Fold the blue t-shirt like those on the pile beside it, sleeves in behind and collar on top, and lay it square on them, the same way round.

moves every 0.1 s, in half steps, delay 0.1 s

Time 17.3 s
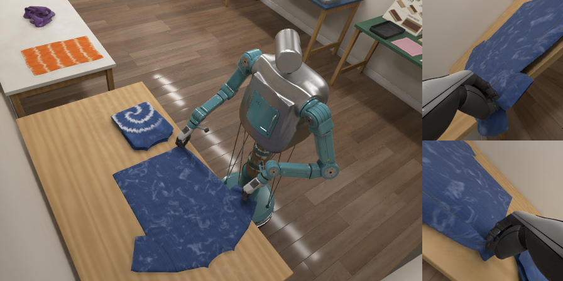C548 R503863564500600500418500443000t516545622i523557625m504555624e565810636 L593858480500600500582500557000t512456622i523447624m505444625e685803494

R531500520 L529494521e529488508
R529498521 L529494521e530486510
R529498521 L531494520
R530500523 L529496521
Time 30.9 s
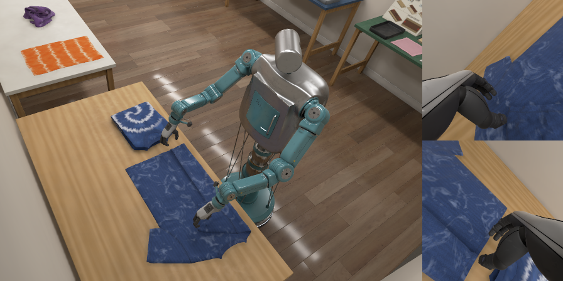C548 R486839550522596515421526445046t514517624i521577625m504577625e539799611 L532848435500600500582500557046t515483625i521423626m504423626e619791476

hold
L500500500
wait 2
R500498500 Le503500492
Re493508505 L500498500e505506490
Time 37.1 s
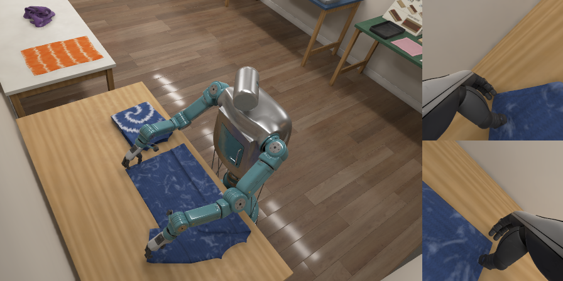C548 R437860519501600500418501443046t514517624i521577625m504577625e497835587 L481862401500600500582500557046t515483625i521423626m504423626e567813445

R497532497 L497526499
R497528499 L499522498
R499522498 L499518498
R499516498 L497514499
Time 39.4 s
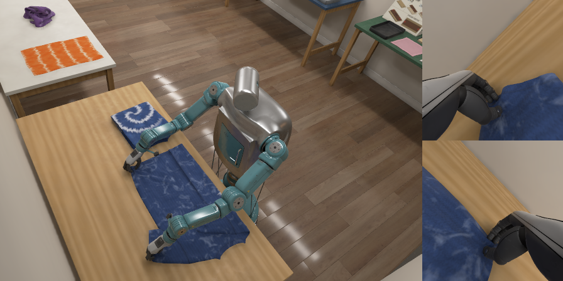C548 R437869518500600500418499443018t515533623i521565624m504567624e500837588 L481869401500600499582501557017t515466622i521436624m504433624e565814447

R507504506t500497501m500501501 L506502504t501491498i500506499m500504499
R507504506t501507499i500496500m500498500 L506502504t501488497i500508498m500506499
R507504506t502519495i500488497m500494498 L506502504t502483494i499512496m500507498
R506504504t503528489i499481493m500490496 L506502504t501488495m500506498
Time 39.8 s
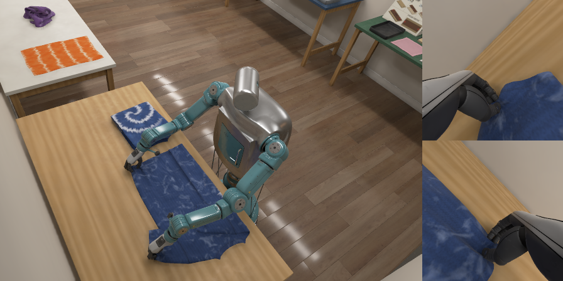C548 R438869519500600500418500443018t515533623i521565625m504567625e501838589 L482869402500600499582501557002t516457621i521442623m504438624e567816446

R506504504t503527488i499482493m501490496 L506502504t502486494i499511496m500506498
R506502504 L506500504t502487494m500504499
R506500504i500484494m500495498 L506502504t503481491i500516494m500506499
R506502504t503521490i500483494m500494499 L506502504t503480490m500506498
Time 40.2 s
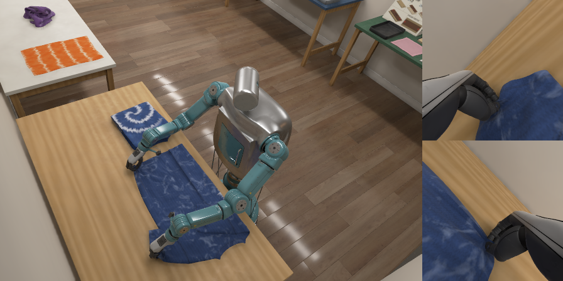C548 R439869520500600500418500443000t516544620i520560623m505559622e502839590 L483869403500600500582501557000t516456621i520442623m504443623e569818446

R504502505i500482493 L505502502t503478489i500518493m500506498
R503502503t503522489i500481493m500493498 L505502502t503477488i499519492m501506497
R503502501t502523488i499480492m500493497 Lm501506498
Rt502523488m500492497 Lt502479490i497517493
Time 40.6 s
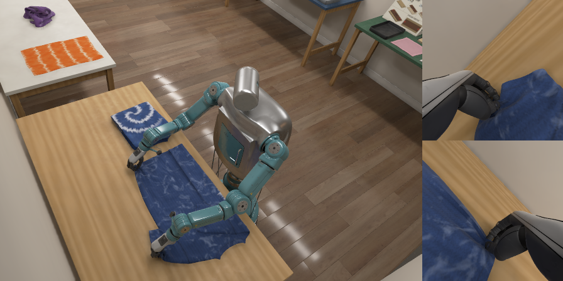C548 R440869521500600500418499443000t517544621i522559624m504557623e502839591 L484869403500600500582501557000t516455621i524444624m505445623e571819446

Lt502480490i496516493
Lt502478489i496517492m500506497
Rt504524487i501479491 Lt503476488i497519492m500507497
Lt504476487i499520491
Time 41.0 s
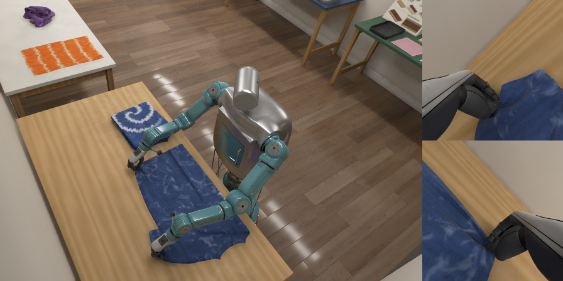C548 R440869521500600500418500443000t515544621i519559624m504556623e502839591 L484869403500600500582500557000t515455621i522443624m505445623e571819446

Lt503475487m500508497
R501504502m501493497 Lt504475487i497520491
Lt507475487
hold
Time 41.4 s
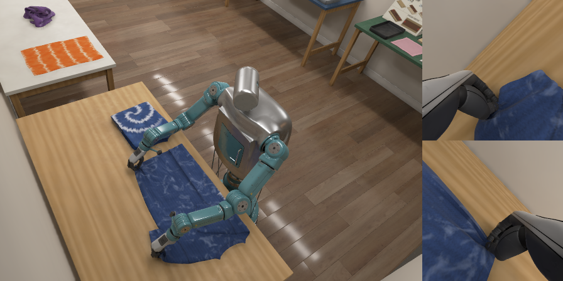C548 R440869521500600500418499443000t516544621i519559624m504556623e503839591 L484869403500600500582501557000t512455621i519444625m504444624e571819446

L501504502t506474486i500521490m501510495
hold
hold
hold
R500498500 L501490502
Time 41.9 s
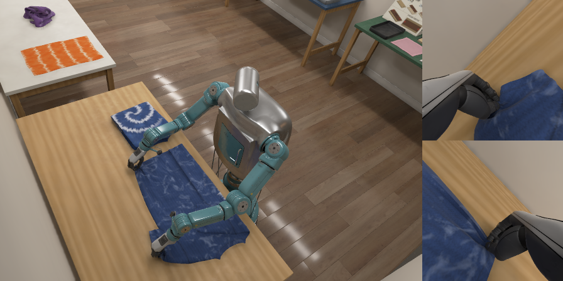C548 R440869521500600500418499443000t516544621i519559624m505556623e503839591 L485869403500600499582501557000t514456622i522445625m505445624e571819446

R500492500 L503478503
R500488500t503525487 L505468502
R501486502 L507466506
R503486501497500503500 L512462508499500503500
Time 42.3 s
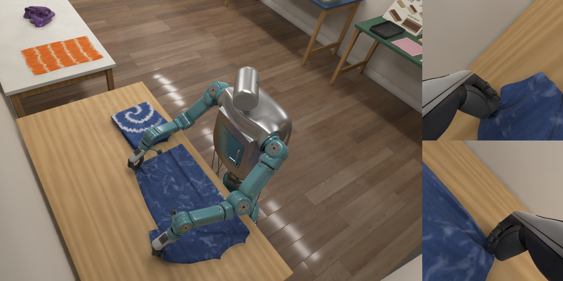C548 R440868521500600500418500443000t516544621i519559625m505556623e502839591 L485865404500600500582500557000t514456622i522445625m505445624e572820445

R503486503495500508500i500479491 L515458511496500506500
R506486504493500509500 L520454514495500508500
R506486504493500509500t504525487 L526452518495500508500
R506486504493500509500m500493497 L529452521497500508500
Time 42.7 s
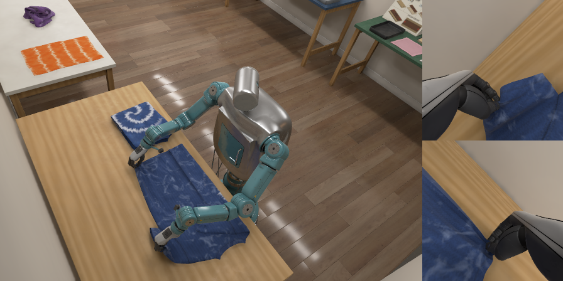C548 R441865522495600497418494443000t515544621i516559625m504556623e504840593 L488856406496600497582505557000t514456622i522445625m505445624e578823443

R508488505494500511500 L530454523496500506500
R508488505494500511500i503478491 L532460522496500506500
R509490507495500508500 L535464523495500508500e540512491
R509492507495500508500i501478490 L535470523495500508500e540512491
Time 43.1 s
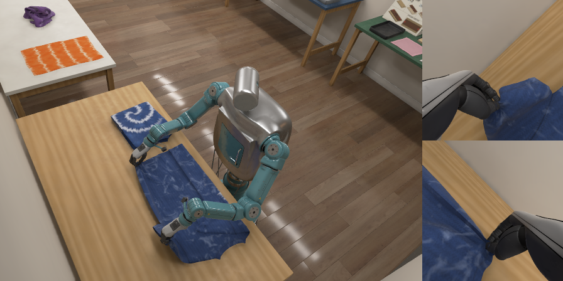C548 R442862522488599492419485443000t516545622i519559625m504555623e507842597 L494846410490599493581512557000t514456622i522445625m505445624e586826442

R508492505495500508500t502526486m501492496 L533474524496500506500
R508492505494500507500 L533478524496500506500
R509494507494500507500i499478490 L535478525494500507500
R510494509495500508500 L538480526495500508500
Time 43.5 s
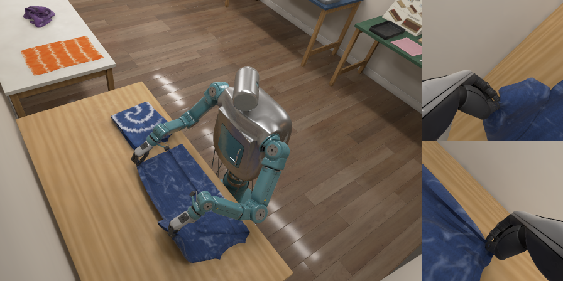C548 R444860523482598487420478444000t516545622i521558625m504555623e510843600 L501840415485598489581518556000t514456622i522445625m505445624e594829441

R512494508495500508500 L539480528497500508500
R511494506495500508500 L540484527496500506500
R512496508495500508500m500493497 L540486527494500507500
R512498508496500506500 L541490529495500508500
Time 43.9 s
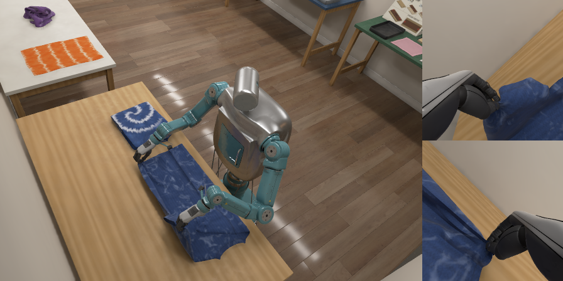C548 R446858525476596483421471445000t515545622i517558625m504555623e513845604 L510836421479597486579525556000t514456622i522445625m505445624e602832441

R512498508496500506500 L541492529496500506500
R507498506 L526496518497500503500
R503500503499500503500
hold
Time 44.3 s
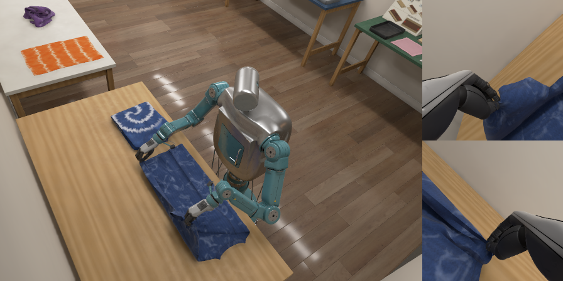C548 R448858527472594481423466446000t514545622i517558625m503555623e517846607 L517834426475595482578531555000t514456622i522445625m505445624e611834443

R499500498
hold
R500502500 L500502500
Re501492504 Le505494502
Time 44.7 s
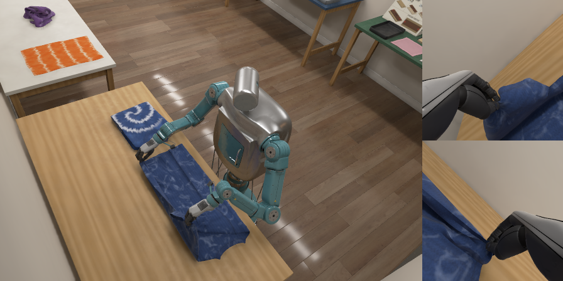C548 R448858526472594481423466446000t514545622i517558625m503555623e517846607 L517834426475595482578531554000t514456622i522445625m505445624e611834443

Re503486503 L500502500e508488505
Re507482502 Le511484506
R500502500e511480500 Le512482510
Re513474501 Le514478514
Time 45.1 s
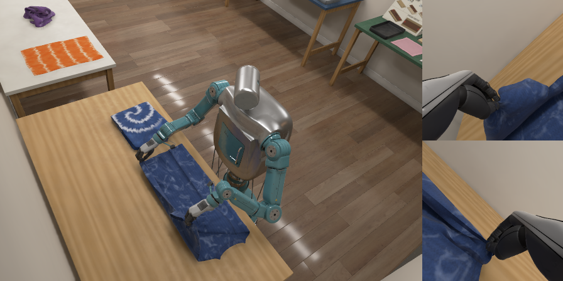C548 R448858526472594481423466446000t514545622i517558625m503555623e518843607 L517835426475595482578531554000t514456622i522445625m505445624e612832444

Re513470501 L500502500e515474516
Re515466501 Le516472515
R500504500e515464501 Le515468518
R500502500e515460499 Le515466518
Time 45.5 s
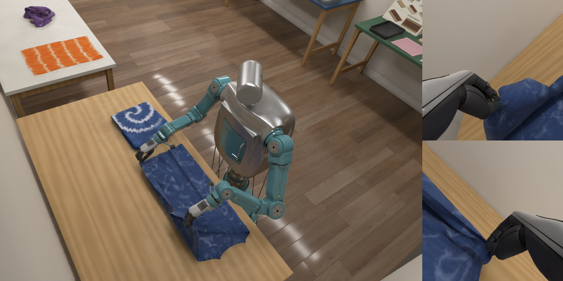C548 R448858526472594481423466446000t514545622i517558625m503555623e520837608 L517835426475595482578531555000t514456622i522445625m505445624e615827447

Re515460499 Le513466518
Re514460497 Le513466518
Re513460495 Le511466517
Re512460493 Le510466515
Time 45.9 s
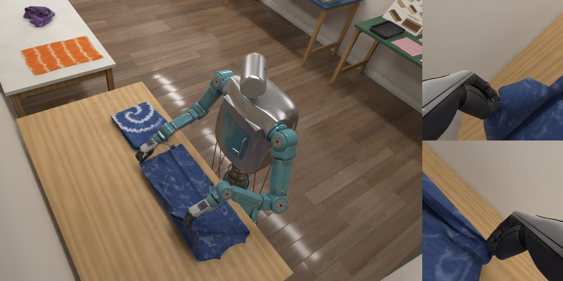C548 R448858526472594481423466446000t514545622i517558625m503555623e523829607 L517835426475595482578531555000t514456622i522445625m505445624e618819450

Re510460494 Le508466516
Re509464495 L500498500e508468514
Re508468493 Le507472512
R500498500e506474493 Le504476511
